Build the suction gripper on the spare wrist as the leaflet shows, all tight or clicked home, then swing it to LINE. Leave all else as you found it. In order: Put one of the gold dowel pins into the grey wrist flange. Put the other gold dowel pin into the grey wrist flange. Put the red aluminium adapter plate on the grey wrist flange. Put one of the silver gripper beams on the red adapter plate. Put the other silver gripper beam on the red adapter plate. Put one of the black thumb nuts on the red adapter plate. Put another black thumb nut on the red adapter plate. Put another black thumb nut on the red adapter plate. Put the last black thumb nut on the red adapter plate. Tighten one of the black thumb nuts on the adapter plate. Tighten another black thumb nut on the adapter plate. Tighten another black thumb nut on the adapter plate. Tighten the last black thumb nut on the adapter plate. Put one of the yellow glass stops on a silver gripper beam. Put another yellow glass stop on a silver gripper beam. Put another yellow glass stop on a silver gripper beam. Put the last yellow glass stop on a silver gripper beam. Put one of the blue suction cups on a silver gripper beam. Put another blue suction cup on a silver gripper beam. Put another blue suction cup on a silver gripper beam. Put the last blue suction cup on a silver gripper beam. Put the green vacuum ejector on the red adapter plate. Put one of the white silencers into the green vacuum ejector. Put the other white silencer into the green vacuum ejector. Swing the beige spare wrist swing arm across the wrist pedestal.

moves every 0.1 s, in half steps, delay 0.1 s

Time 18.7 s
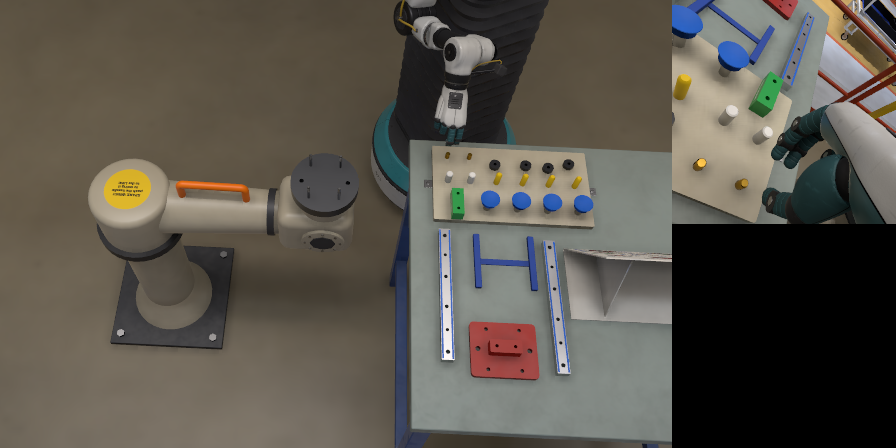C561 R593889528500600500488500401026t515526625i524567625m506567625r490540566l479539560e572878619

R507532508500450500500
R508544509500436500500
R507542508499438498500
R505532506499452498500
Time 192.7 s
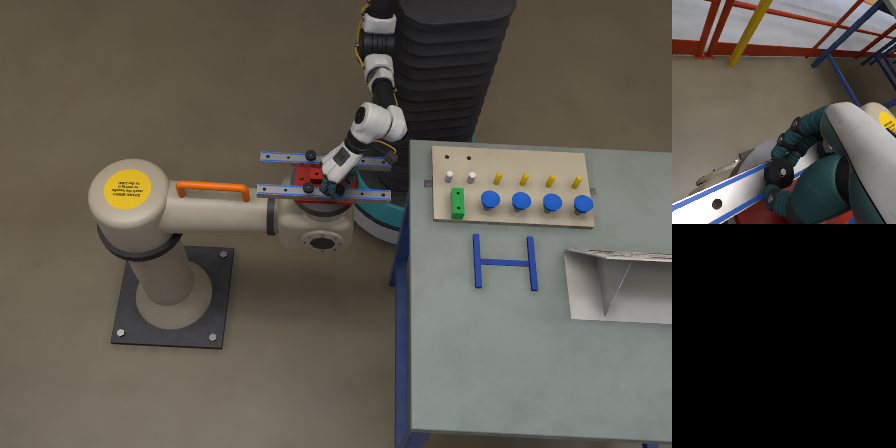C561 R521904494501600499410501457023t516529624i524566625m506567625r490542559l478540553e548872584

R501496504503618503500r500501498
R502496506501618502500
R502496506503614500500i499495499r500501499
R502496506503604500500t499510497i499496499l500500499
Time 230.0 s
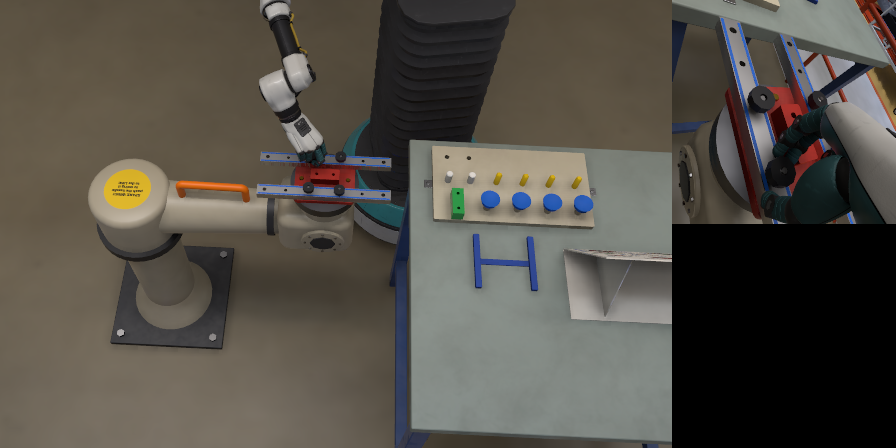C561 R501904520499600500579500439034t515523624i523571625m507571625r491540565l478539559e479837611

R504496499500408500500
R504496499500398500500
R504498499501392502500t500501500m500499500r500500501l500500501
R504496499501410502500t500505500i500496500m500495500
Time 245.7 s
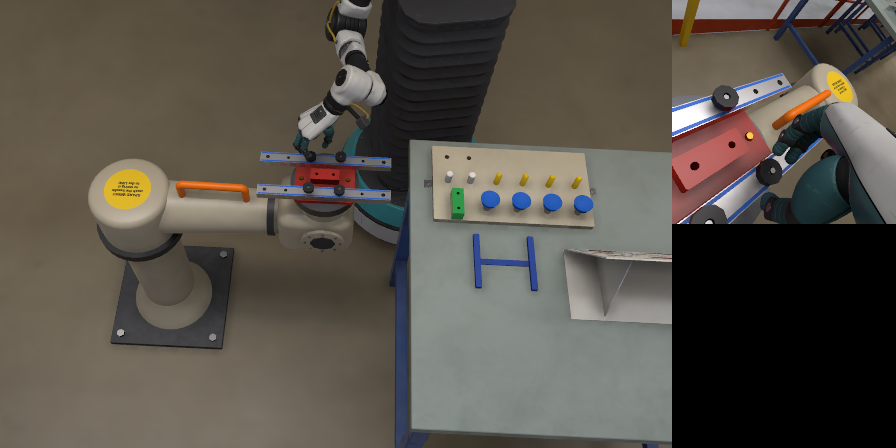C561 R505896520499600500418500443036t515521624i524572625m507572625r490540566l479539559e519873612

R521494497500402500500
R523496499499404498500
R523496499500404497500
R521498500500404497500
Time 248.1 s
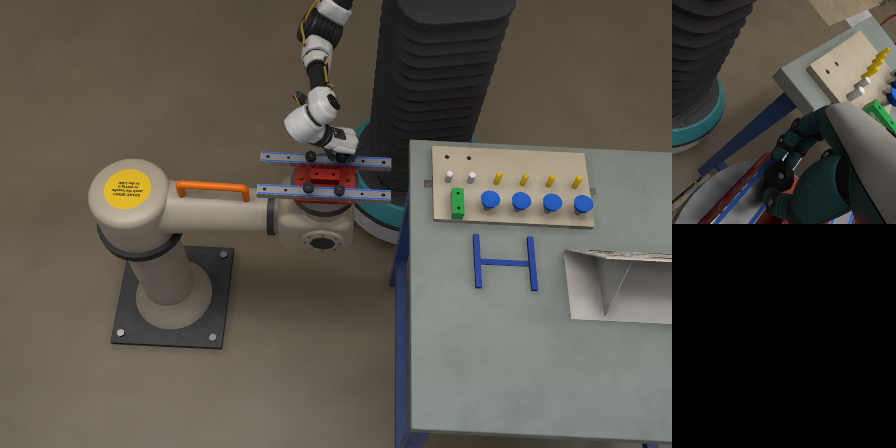C561 R521903519500600500596500528023t515528623i523564625m506566624r490540565l478539558e507859587

Rr500500497l501501498
R503496500t501517495i499493498m500492497r500500497l501501498
Rt501515496i499494498r500500497l500500498
Rt501512497i499496499m500494498r500500497l500500498
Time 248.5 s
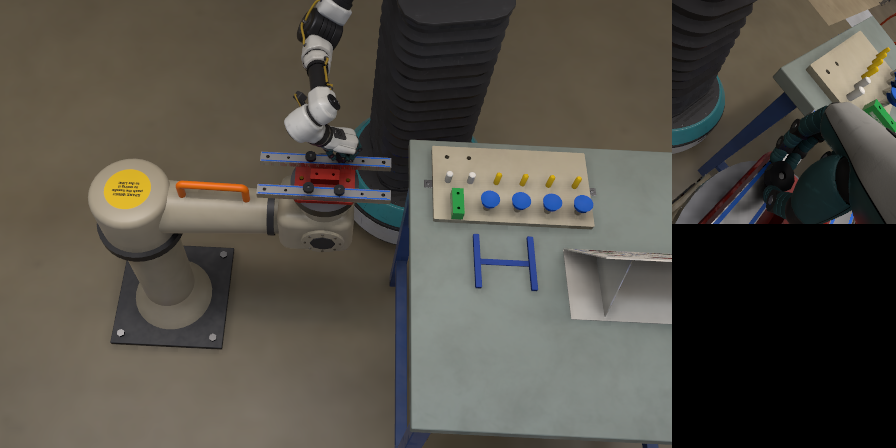C561 R521903519500600500596500528022t515528624i523563625m506565625r490540561l479540555e507859587

R503498500t500510498m500495499l500500498
Rt500509498i500497499m500496499r500501497l500501498
Rt500508498l500501498
Rt500507499i500498500m500497499
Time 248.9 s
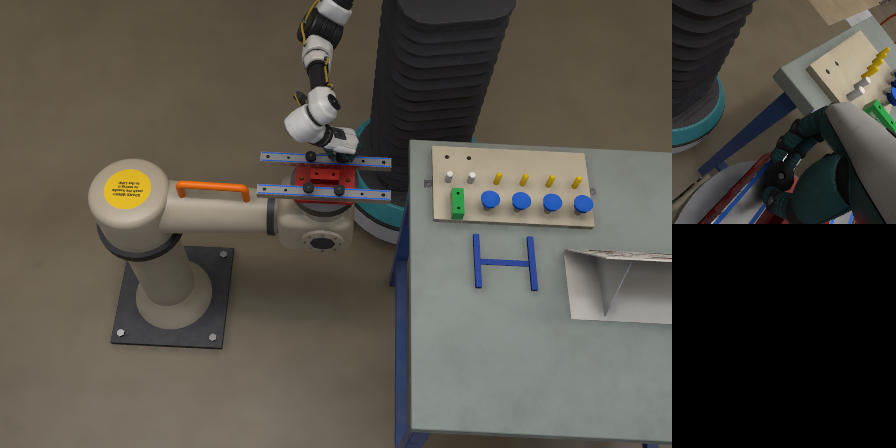C561 R521903519500600500596500528023t515527624i524564625m506565625r490541557l479541552e507859587

R503498500500506500500t500506499i500499500r499501499l500501499
R503498500500514500500
R501498502500548500500m500498499r499502499
R501498502500584500500t499505499r500501500
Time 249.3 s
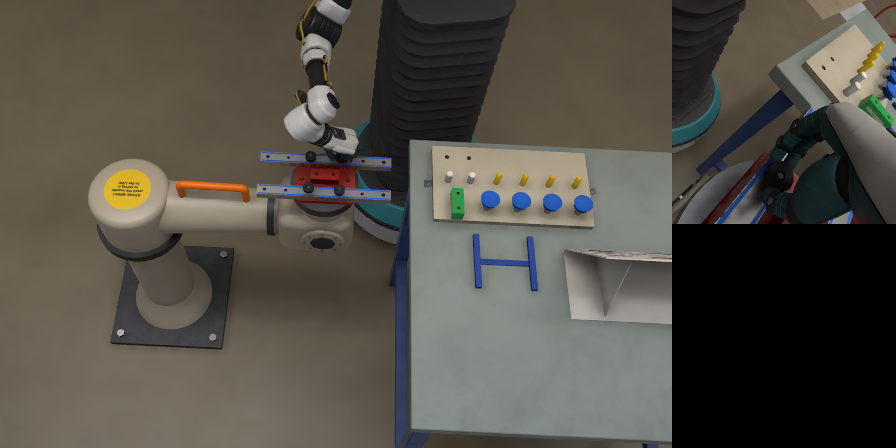C561 R521903519500600500599500515023t515527624i524564625m506566625r490542556l478542551e504858590

R501498502500604500500l500499501
R501498502500606500500r500500501
R501498502497602500500t501505499m500496499
R501498502497598500500
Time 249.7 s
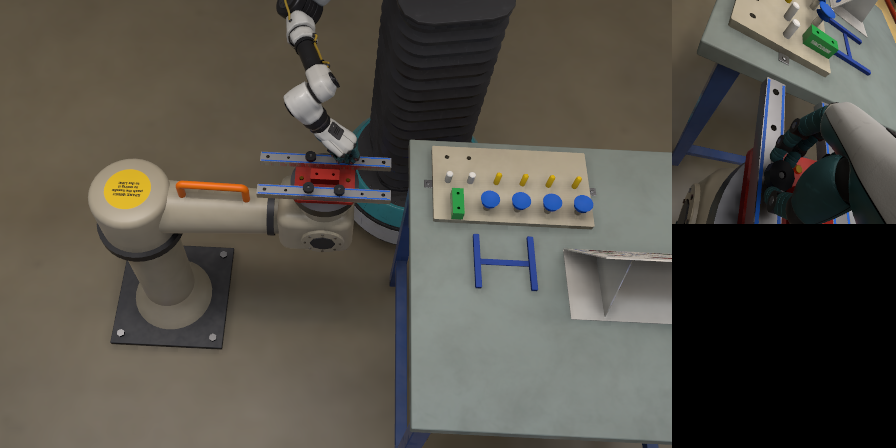C561 R521903519499600500585501447023t514527624i524565625m507567625r490542557l478541552e492853608

R501498502497596500500l501500500
R501500502500596500500t502504499
R503500503500598500500i499497499
R501498502498602501500
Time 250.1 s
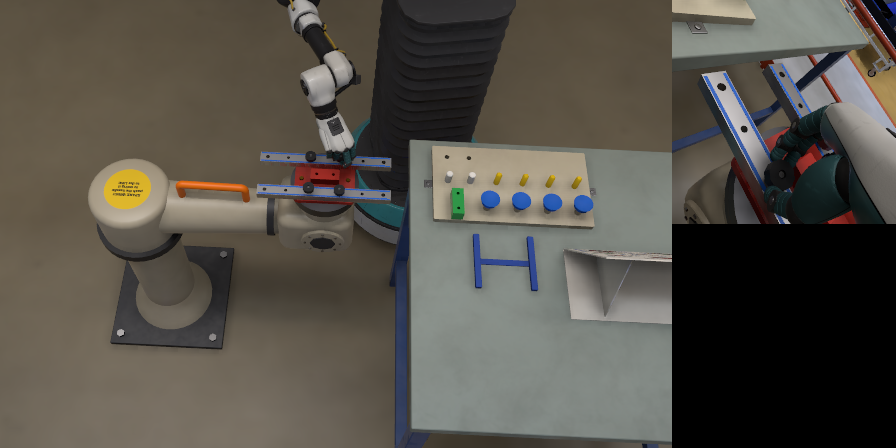C561 R522903519501600500536500407023t514528624i524565625m507567625r490542557l478541552e496859619

R501498502498608501500t502504499m499494498
R501498502501610502500t501505499i499496499r500500499
R501500502501614502500t501506499i499495499r500501499l500500499
R503500503503612503500t500507499m500493498
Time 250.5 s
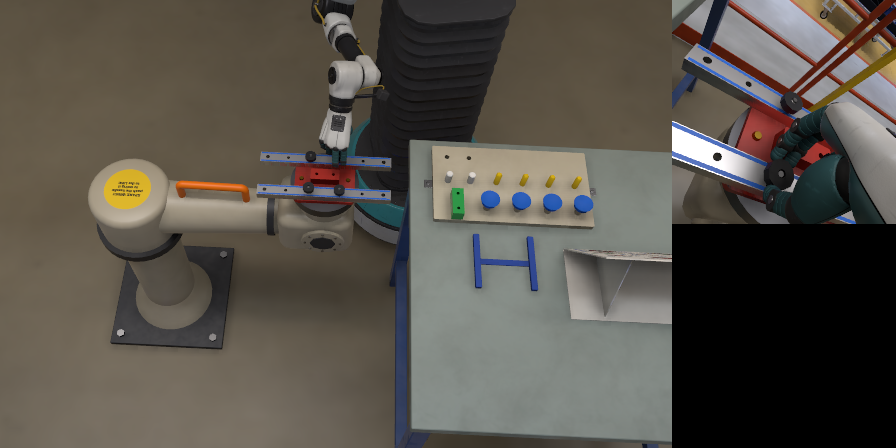C561 R522903519501600499463500407023t516528624i523565625m506567625r490543557l478541552e523876619

R503498503503614503500m500494498
R503498503501614502500
R503500503501612502500t500504499i499496499m500496499
R503500503503614500500t500503499i500497499
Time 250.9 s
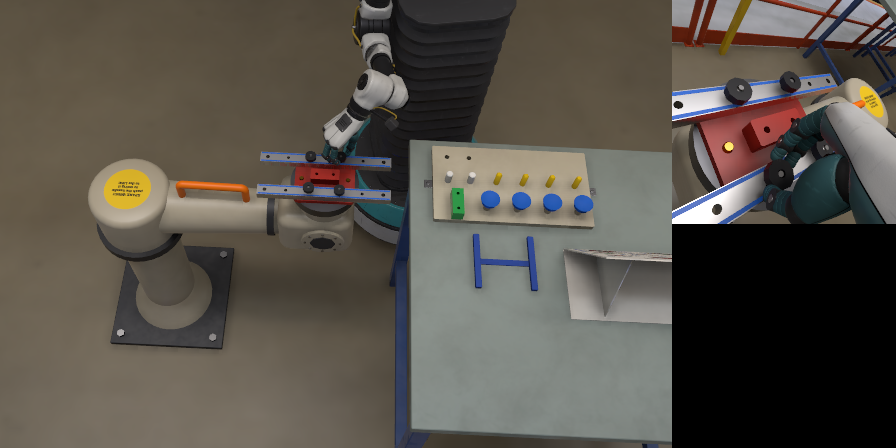C561 R522903518501600499409500458023t516528624i523565625m506567625r490543556l478541551e546879606

R504498505503608500500t500502499m500497499r500499500l501500501
R504498505503572503500t500501499i500498499r500499501
Rt500502499i499497499m500496498r500499502l501500502
R502498506503506500500t500506499i499495499m499494498r500500501l500500501
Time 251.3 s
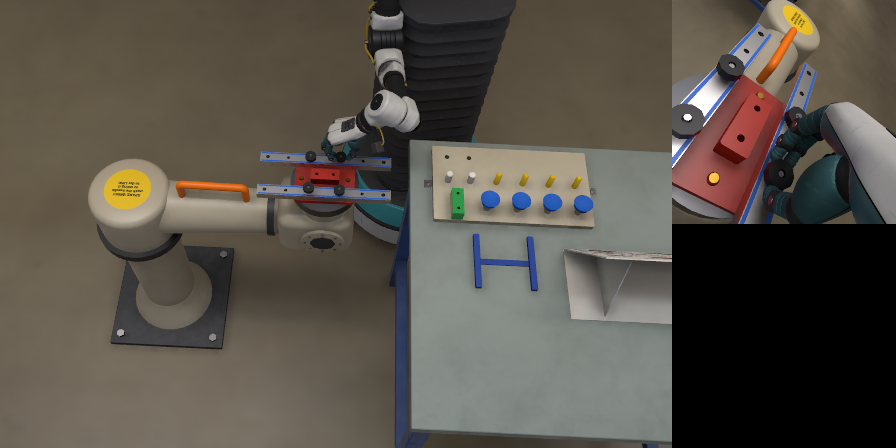C561 R521903518499600499400499507024t516527624i524565625m507567625r490542557l479541552e552876594

Rt500510498i499493499m499493498
Rt500513497i499492498m499491498r500501498l500500499
hold
R504498505500498500500t500506499i499496499m500496499r500500499
R504498505500494500500t500499500i500501500m500500499r500499501l500500501
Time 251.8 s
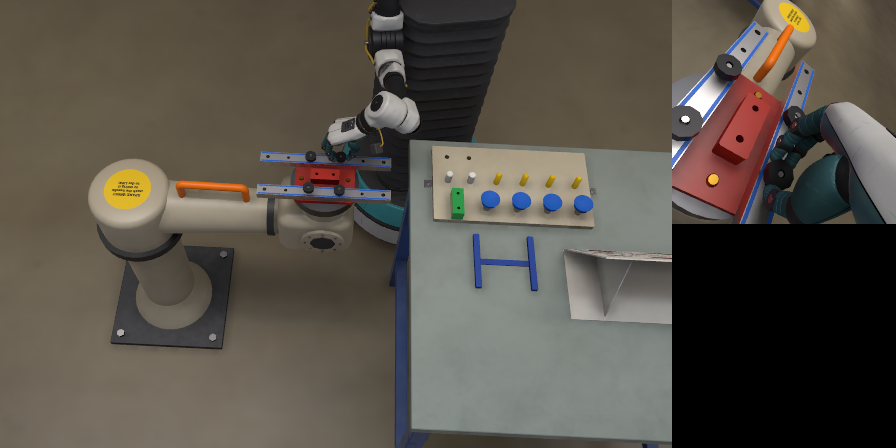C561 R521903518500600499400500507022t516528624i524565625m506566625r490543557l478541552e551876594

R505498506502472499500t500497500i500503500m500503500
R504498505503434500500t500496500i500504500m500504500r500500501
R502498506501404502500i500502500
R501498504498392501500t500499500
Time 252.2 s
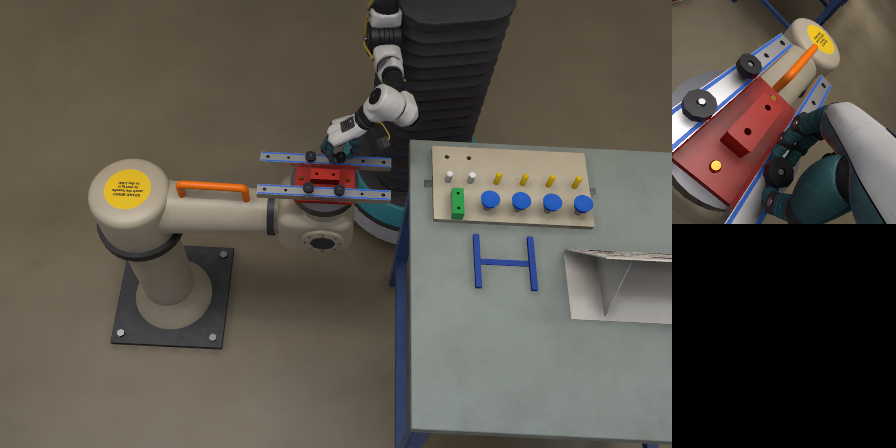C561 R522903519500600500405500470030t516525624i524569625m506570625r490542558l478541553e549879603

R500496503500388500500
R500496503500388500500
R501496502500390500500
R501496502499390498500
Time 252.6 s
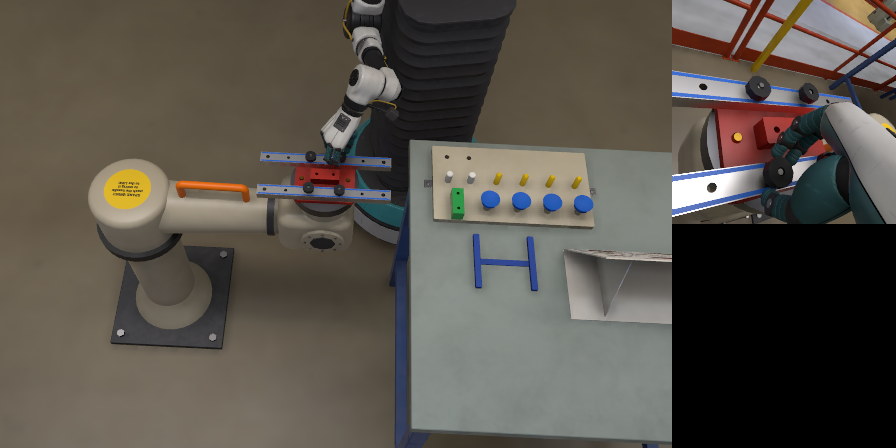C561 R521903519499600500452500412031t516524624i524569625m506571625r490542558l478541553e530878617

R503496500499390498500
R501496502499394498500t500499500i500502500r500499502l500500502
R501496502500396500500r500498503
R502496499500400500500t499499500r500498503
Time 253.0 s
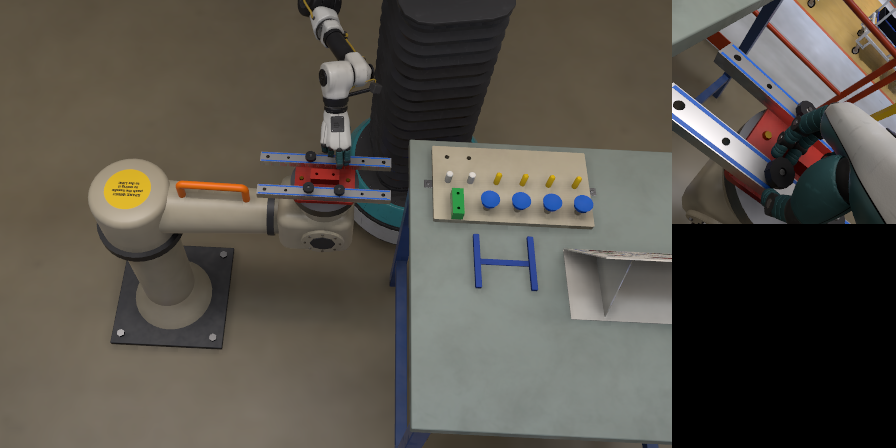C561 R521903520499600500524500403032t516524624i524571625m506571625r490541560l478541554e500863621

R502496499502404499500r500499503l500500502
R500496497500406497500
R500496497500404497500r500500502
R500496497502400499500t500499501r500500502l500500501
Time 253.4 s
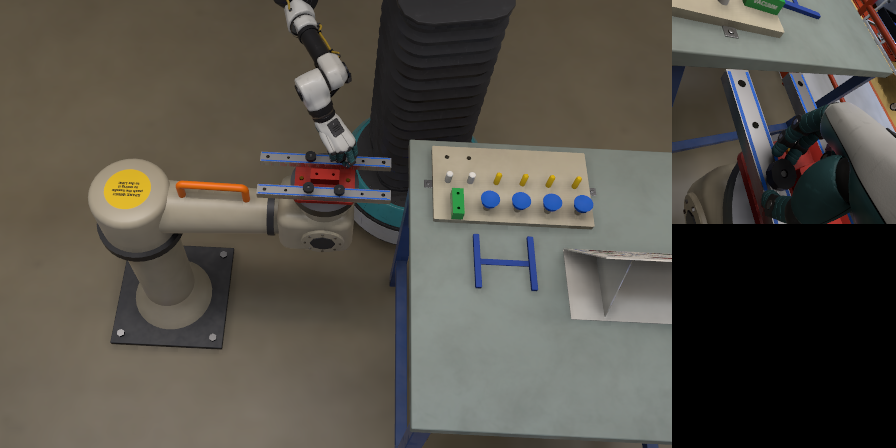C561 R521903519499600500578500437032t515524624i524571625m506571625r490540563l478541556e491853611

R502496499500394500500r500500503l501498503
R502496499502390499500t500499500
R502496499502390499500t500504500i499496500m500496500r500500502
R504494499502416499500t500508498i499496499m500497499
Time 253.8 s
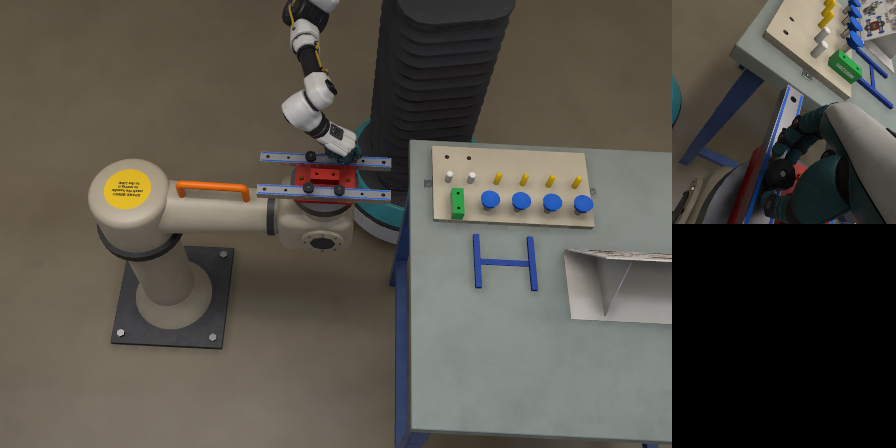C561 R521903519500600499600500505032t515523624i524570625m506570625r490540566l479539559e502858593

R504494502502448499500t500502500i500497500m500498500l500500501
R503494503501482502500t500508498i500496499m500496499r500500499l501500500
R500494503501504502500t501519495i499492498m500492497r500500497l500500498
R500496503501542502500t502528490i498487496m500487495l501500497
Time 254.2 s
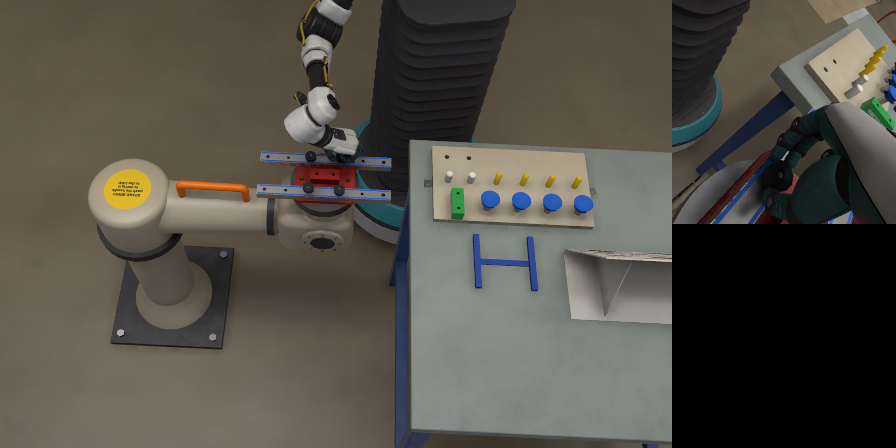C561 R521903519500600499597500525023t515527624i524566625m506565624r490540565l479539559e507859588

R501496504500580500500t502521494i499491498m500492497r500500497
R503496503500602500500t502517495i499492498r500500497l501501497
R503496503500608500500t502515496i499493498m499494498r500500497
R503496503500606500500t503513497i499495499m499495499r500500497l500500498
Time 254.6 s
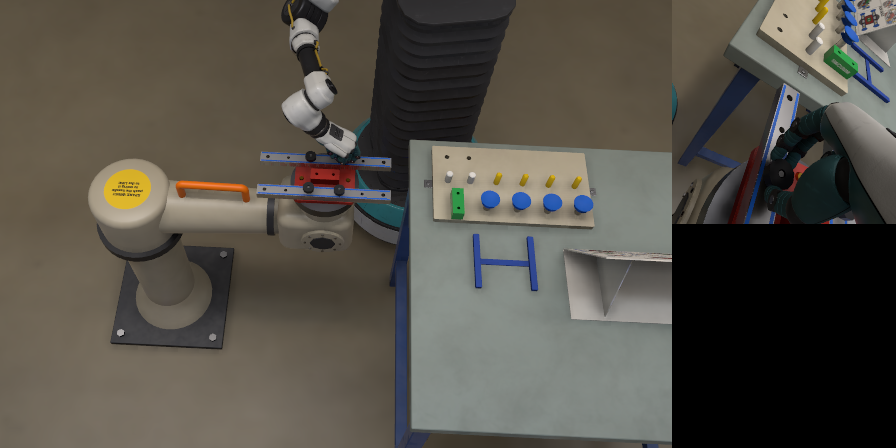C561 R521903519499600500594501465022t514528624i524565625m506565624r490540561l479540555e494855604

R503496503499600498500t503510498i499496499m500496499r500500497l500500498
R503496503497596500500t503508498i499496499m500497499l500500498
R504498502498596501500t502506499i499497499r500501497l500501498
R504498502498598501500t502504499m500497499
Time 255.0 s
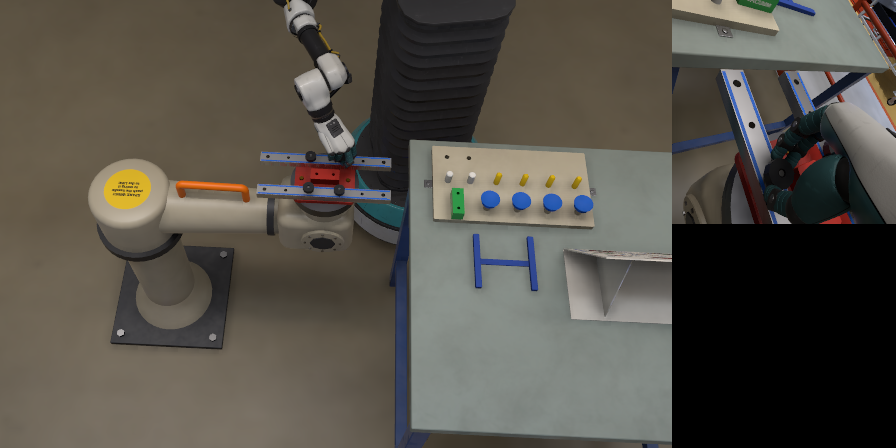C561 R521903519500600500552500414023t515528624i524567625m506567625r491540558l479540553e492856617

R504498502500602500500l500501499
R504498502500606500500r499502500
R504498502498610501500t503506499i500495499m500495499r499502500
R504498502500612503500t503508498i499494499m500495498r499502499
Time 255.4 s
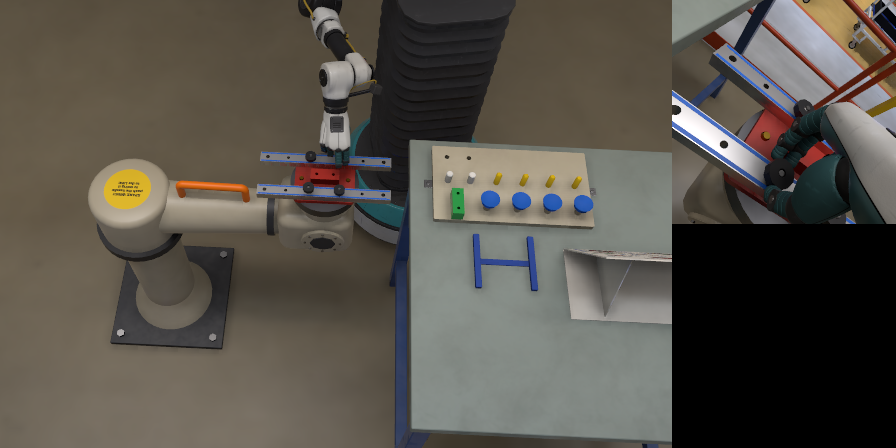C561 R521903519501600499483499401024t515528624i524567625m506567625r490542557l478541552e515872621

R503498500501612502500l500501499
R503498500503612500500t502507498
R504498502501614502500
R504498502503614503500t501506498m500496499
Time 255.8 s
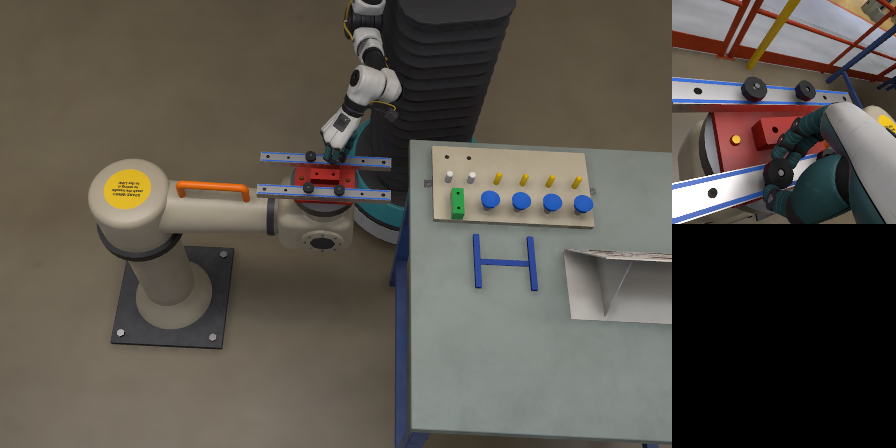C561 R522903519501600499420500440023t516528624i523567625m506566624r490543556l478542551e542880611

R504498502503614500500
R504496502503608500500t501507498
R503496503501574502500t501509498i499493498m500495498
Rt501511497
